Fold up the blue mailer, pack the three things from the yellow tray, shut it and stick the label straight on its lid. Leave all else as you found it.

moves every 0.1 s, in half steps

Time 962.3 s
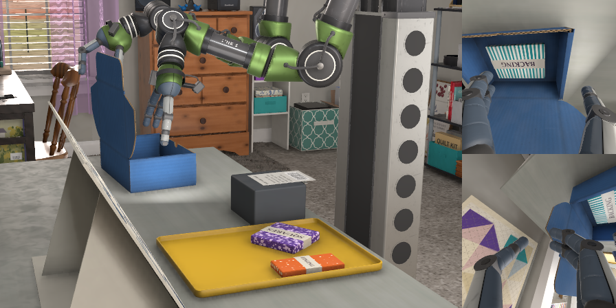C513 R413554690457572446590538480033t500474645i512525646m488524646e528547751 L461580640478598499531506405126t500577644i512423645m488423645e550542655

L593502367494480494500t500488502i500512502m500513502
L594504370495476492500t500488501i500512501m500513501
L594506370497474493500t500489500i500512500m500512500
L594506370498474492500t500497500i500502500m500501500
L594506370499472490500t500494501i500504501m500504501
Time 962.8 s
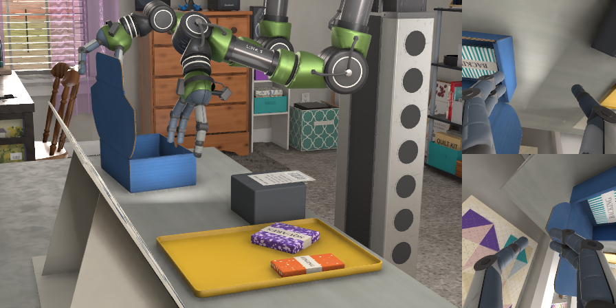C513 R413554690457573446590538480033t500474645i512525646m488524646e528547751 L479581614483598494546502411109t500563646i512437647m488437647e562545650

L594506370500472488500t500500499i500501500m500501500
L594506370503470488500t500496500i500505500m500505500
L592506369506468487500t500494501i500506501m500506501
L592506369506468487500t500499500i500499500m500499500
L592506369509468486500t500501499i500500499m500499499
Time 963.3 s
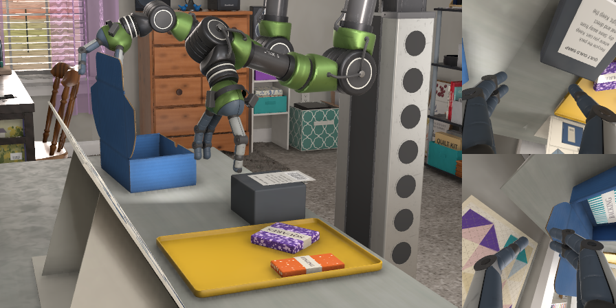C513 R413554690457573446590538480033t500474645i512525646m488524646e528547751 L497582588493600495563501423100t500558646i512441647m488441648e564545645

L592506369509468486500t500503499i500499499m500498499
L593504367510466488500
L595504368508468491500
L595504368506472494500
L589518377501478498500
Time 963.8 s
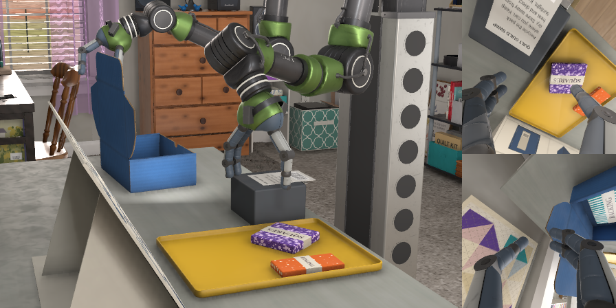C513 R413554689457573446590538480033t500474645i512525646m488524646e528547751 L516584562499600501578501438103t500561645i512441647m488440647e561543635

L582540389498484499500
L563548415498490499500
L539536446
L518518476
hold
